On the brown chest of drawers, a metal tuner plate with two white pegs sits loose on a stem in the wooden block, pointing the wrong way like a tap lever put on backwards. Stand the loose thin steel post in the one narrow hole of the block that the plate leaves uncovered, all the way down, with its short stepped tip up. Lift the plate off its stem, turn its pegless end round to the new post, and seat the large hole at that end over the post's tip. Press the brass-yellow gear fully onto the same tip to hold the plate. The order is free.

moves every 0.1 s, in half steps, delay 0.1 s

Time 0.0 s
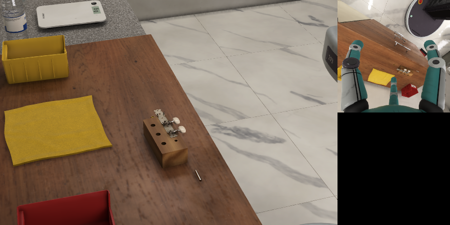C535 R536628561500600500526500404119t500431623i559534623m441534623e572547524

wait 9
R501500497500502500500t500501500i499500500m501500500
R499504487501510502500t500512500i490494500m510494500
R497510471502522503500
R494520446504538507500t500511499i491495499m509495499
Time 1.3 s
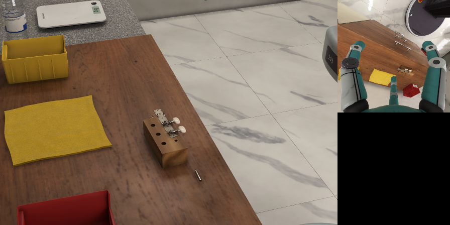C535 R536629559500600500521500402111t500438624i554531624m446531624e573547524

R491528424505554509500t500507499i491495499m509495499
R490534411503564512500t500506500i490494500m510494500
R489536405501568513500t500505500i489494500m511494500
R490538402497570515500t500505500i489494496m511494496
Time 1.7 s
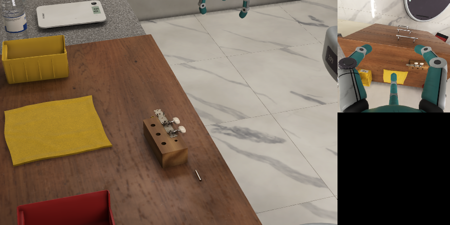C535 R534636544493600505481504402087t500448623i542525623m458525623e573543516

R489538400496568516500t500506500i490494493m510494493
R488538399492566518500t500508500i489493489m511493489
R488538399489564518500t500509497i490494491m510494491
R488538399485562518500t500509494i491495494m509495494
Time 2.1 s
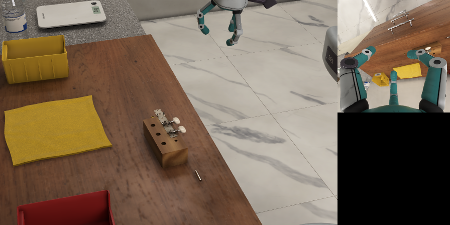C535 R531645521483598507432493427057t500457623i527516613m473516613e570541505

R487538397482562517500t500509492i491495498m509495498
R488540394478560517500t500512490i489494499m511494499
R488540394475558517500t500510493i491495500m509495500
R488538394472558516500t500508496i495497500m505497500
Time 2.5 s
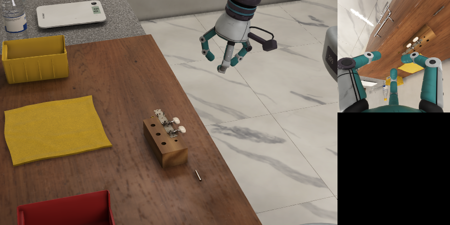C535 R529652503474596504411478459035t500469613i518510611m482510611e565543499

R488538396469558513500t500506499i497498500m503498500
R488540396466558513500t500505500
R490540395462558510500t500505500
R489542398460558507500t500507500
